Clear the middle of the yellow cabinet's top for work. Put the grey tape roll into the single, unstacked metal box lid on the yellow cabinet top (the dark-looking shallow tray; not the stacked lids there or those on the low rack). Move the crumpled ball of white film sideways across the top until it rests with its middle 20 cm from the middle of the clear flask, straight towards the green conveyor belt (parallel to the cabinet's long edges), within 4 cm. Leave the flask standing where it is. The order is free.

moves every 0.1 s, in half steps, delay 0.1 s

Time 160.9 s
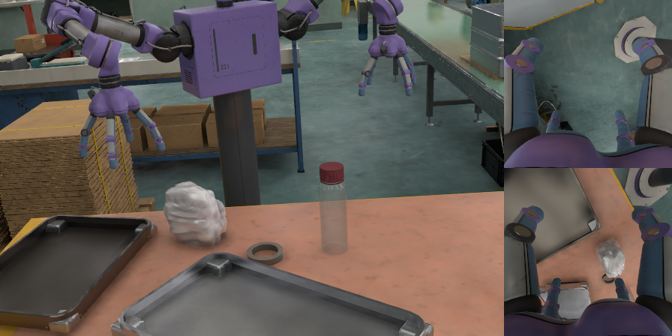C522 R396628638500600500600500500196t500390679i609500679m500609679r391500679 L607628752500600500410500456196t500610679i610500679m500390679r390500679

hold
R502500500
R508504499499496494500
R520508498500490488500
R534514496498486480500
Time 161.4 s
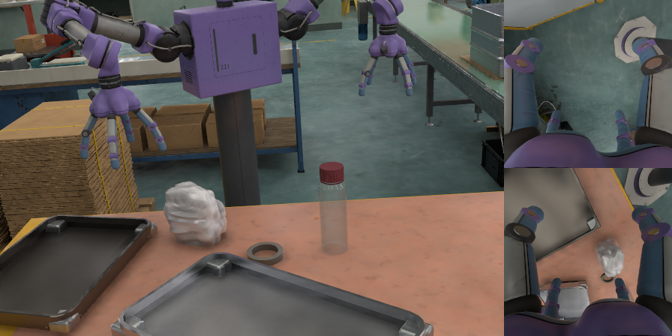C522 R397628638503600500600497502196t500390679i609500679m500609679r391500679 L607628752500600500410500456196t500610679i610500679m500390679r390500679

R548516493495480472500
R559516491491476463500
R571512489488474457500
R581508485483474452500
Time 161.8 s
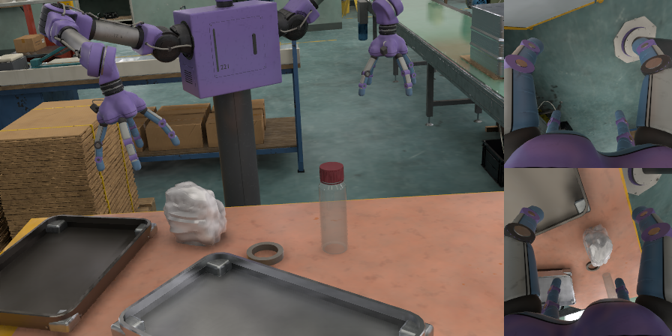C522 R409631636525597498595476518196t500390679i609500679m500609679r391500679 L607628752500600500410500456196t500610679i610500679m500390679r390500679

R586500480478474447500
R587488474473476444500
R584478468469482445500
R579470465466488445500
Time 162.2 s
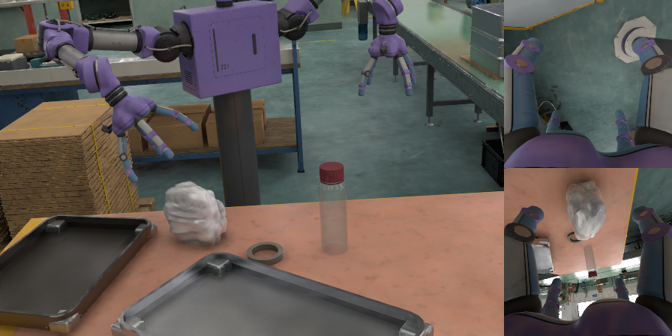C522 R428630632559580492576449540196t500390679i609500679m500609679r391500679 L607628752500600500410500456196t500610679i610500679m500390679r390500679

R568464461464492448500
R558460459463498452500
R547458457465504456500
R535460457468508461500
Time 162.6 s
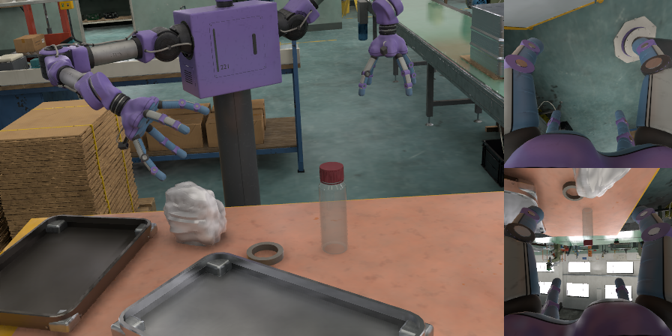C522 R442621624583551478553439558196t500390679i609500679m500609679r391500679 L607628752500600500410500456196t500610679i610500679m500390679r390500679

R521466460473512466500
R514472465477512474500
R509480470482512479500
R506486477487510484500
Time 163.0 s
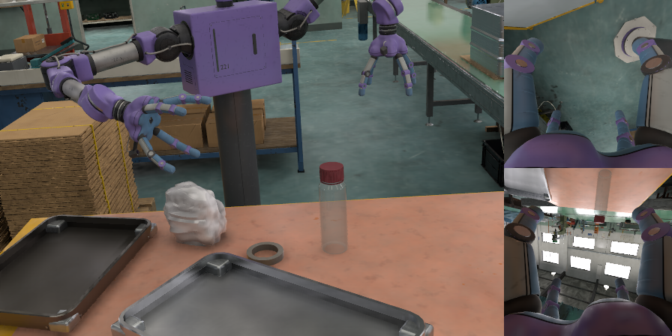C522 R446614617589529466545439566196t500390679i609500679m500609679r391500679 L607628752500600500410500456196t500610679i610500679m500390679r390500679

R501490486492506489500
R501494494
hold
R502502500500502500500
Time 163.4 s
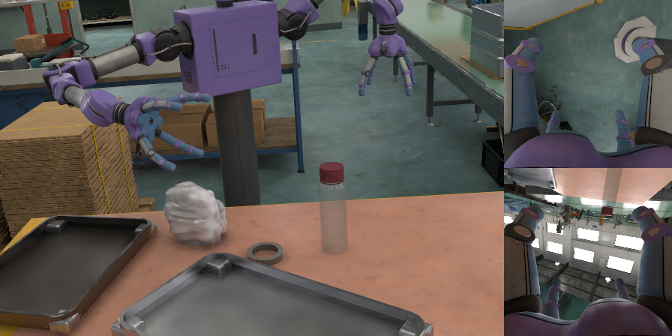C522 R447611613590520461543440568196t500390679i609500679m500609679r391500679 L607628752500600500410500456196t500610679i610500679m500390679r390500679

R500502500
R500500500t500501500i499500500m500499500r501500500
R502500498497502496500t500512500i488500500m500488500r512500500
R506504497497506492500
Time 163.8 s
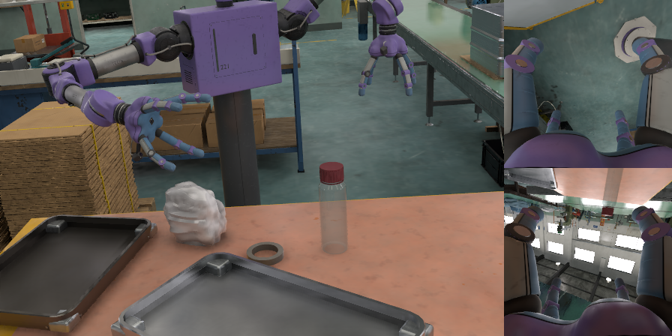C522 R447611613589520460543440567196t500391679i608500679m500608679r392500679 L607628752500600500410500456196t500610679i610500679m500390679r390500679

R511508496496510489500t500510500i489500500m500489500r511500500
R515512493493516485500t500506499i497500499m500497499r503500499
R519512492493522483500t500505500i496500500m500496500r504500500
R519510494492528481500t500502500i501500500m500501500r499500500
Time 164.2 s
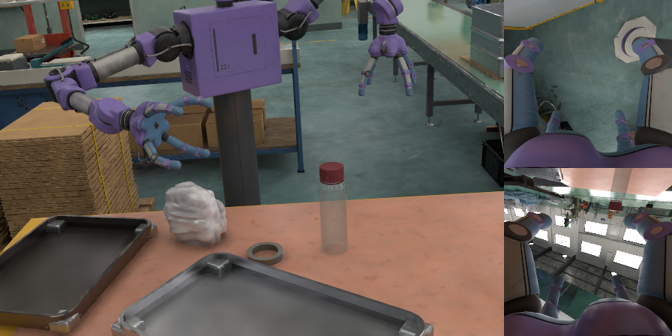C522 R449613612587510451544439566171t500405679i596500679m500596679r404500679 L607628752500600500410500456196t500610679i610500679m500390679r390500679

R520506498495532483500t500502502i486500502m500486502r514500502
R520506500499536486500t500501500i497500500m500497500r503500500
R518506501504536491500t500508501i486500501m500486501r514500501
R516508501511534496500t500521500i472500499m500472499r528500499
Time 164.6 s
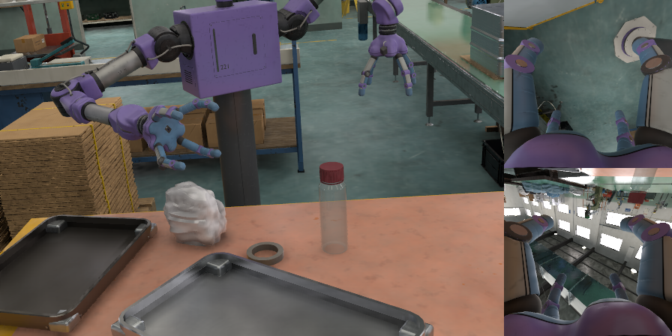C522 R453614611573499432551435556161t500408680i588500680m500588680r412500680 L607628752500600500410500456196t500610679i610500679m500390679r390500679

R518512497516532501500t500499499i504500499m500504499r496500499
R523522494521528506500
R528528489524522508500
R531530480526516509500i508500499m500508499r492500499
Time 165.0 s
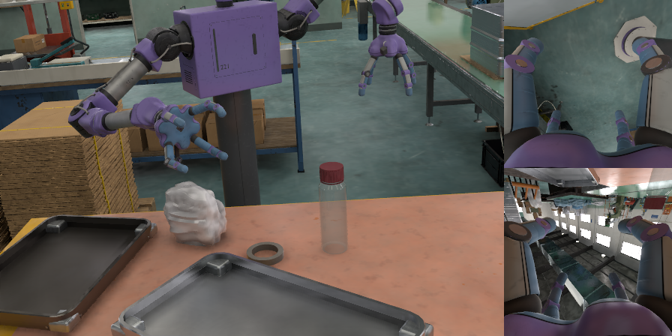C522 R456617609557510418563431535157t500411679i587500680m500587680r413500680 L607628752500600500410500456196t500610679i610500679m500390679r390500679

R534530475527510511500
R539534468527508515500
R546538461530506517500
R553542456532504517500
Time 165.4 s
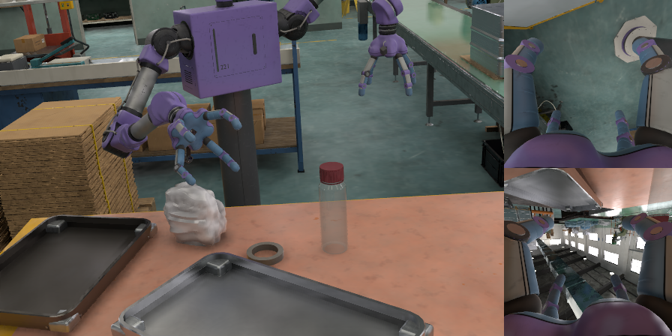C522 R464625603549530418571432517163t500409679i591500679m500592679r409500679 L607628752500600500410500456196t500610679i610500679m500390679r390500679

R554546453532502519500
R557550455532500520500
R557554457532500520500
R556562461532500520500
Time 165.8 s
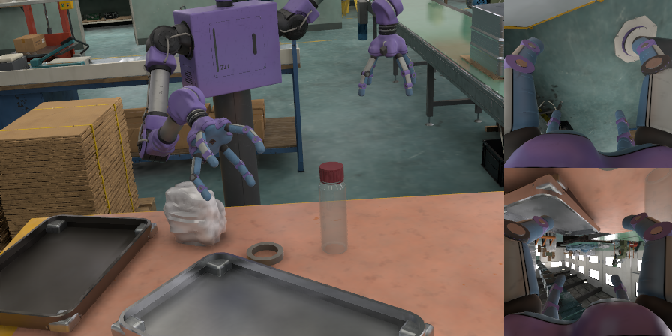C522 R476636594544554428580440503164t500409679i591500679m500592679r408500679 L607628752500600500410500456196t500610679i610500679m500390679r390500679

R552570464533498522500
R551578468533498522500
R548586475532500520500
R545590481530500521500
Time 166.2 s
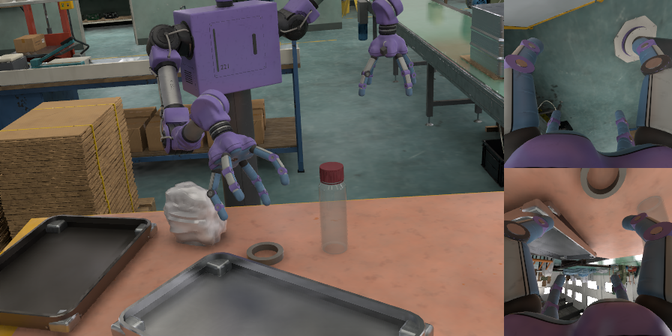C522 R488652587535576445588453492164t500409679i591500679m500592679r408500679 L607628752500600500410500456196t500610679i610500679m500390679r390500679

R540590486528498521500
R533584492526498518500
R522572496521500512500
R512558500514500510500
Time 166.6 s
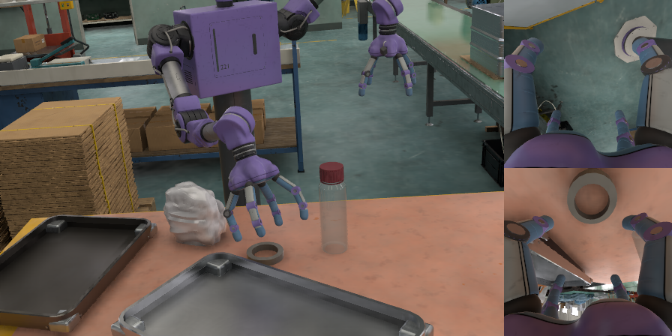C522 R495669586526588461593467486164t500409679i591500679m500592679r408500679 L607628752500600500410500456196t500610679i610500679m500390679r390500679

R506542501509500506500
R504524501505500505500
R500510500
R498502500500502500500
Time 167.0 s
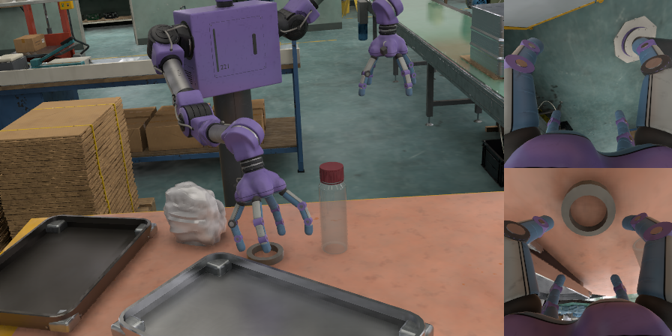C522 R498679586520593469595474484164t500409679i591500679m500592679r408500679 L607628752500600500410500456196t500610679i610500679m500390679r390500679

hold
hold
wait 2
R500504500
R500510498
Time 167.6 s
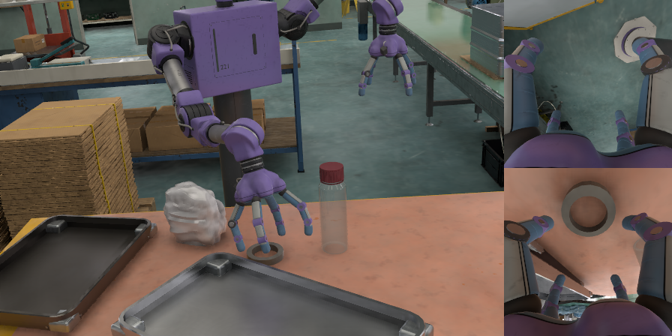C522 R497679586520593468595474484164t500409679i591500679m500592679r408500679 L607628752500600500410500456196t500610679i610500679m500390679r390500679

R500512498
R500512498
R500512500
R500512500
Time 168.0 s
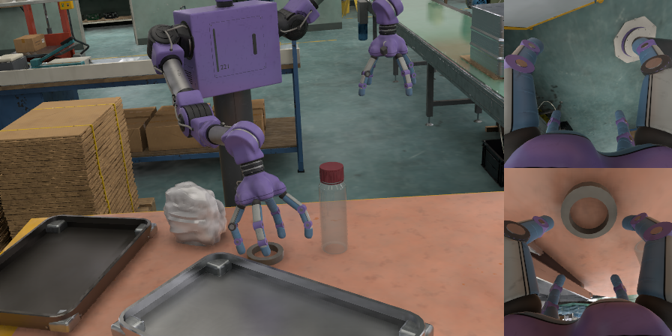C522 R497681586520593469595474484164t500409679i591500679m500592679r408500679 L607628752500600500410500456196t500610679i610500679m500390679r390500679

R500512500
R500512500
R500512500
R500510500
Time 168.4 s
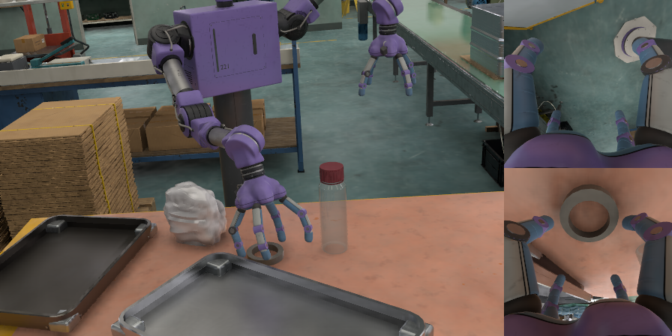C522 R497684586520593469595474484164t500409679i591500679m500592679r408500679 L607628752500600500410500456196t500610679i610500679m500390679r390500679

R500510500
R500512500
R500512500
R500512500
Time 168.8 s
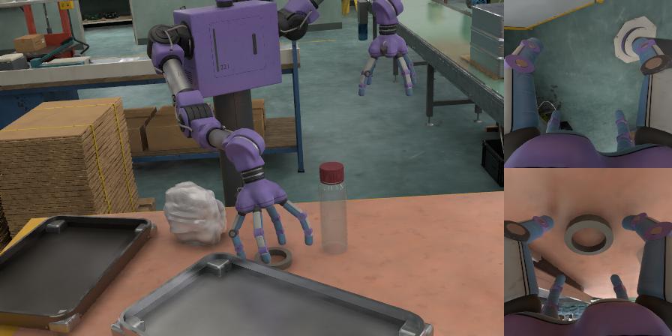C522 R497686586520593469595474484164t500409679i591500679m500592679r408500679 L607628752500600500410500456196t500610679i610500679m500390679r390500679

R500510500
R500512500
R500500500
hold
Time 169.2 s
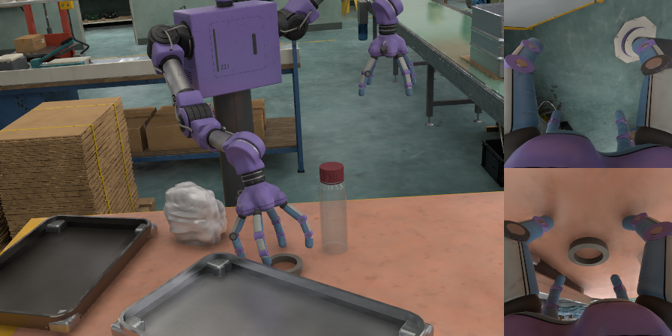C522 R497688586521593469595473484164t500409679i591500679m500592679r408500679 L607628752500600500410500456196t500610679i610500679m500390679r390500679

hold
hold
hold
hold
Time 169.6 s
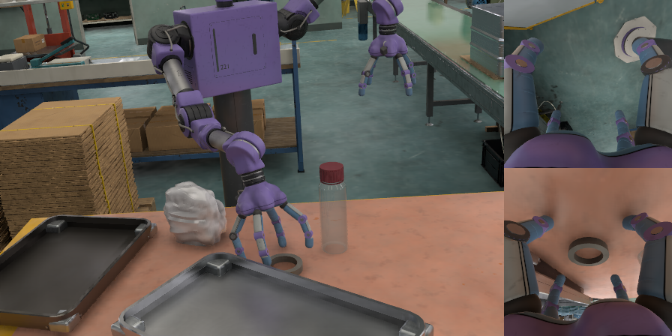C522 R497688586520593469595474484164t500409679i592500679m500592679r408500679 L607628752500600500410500456196t500610679i610500679m500390679r390500679

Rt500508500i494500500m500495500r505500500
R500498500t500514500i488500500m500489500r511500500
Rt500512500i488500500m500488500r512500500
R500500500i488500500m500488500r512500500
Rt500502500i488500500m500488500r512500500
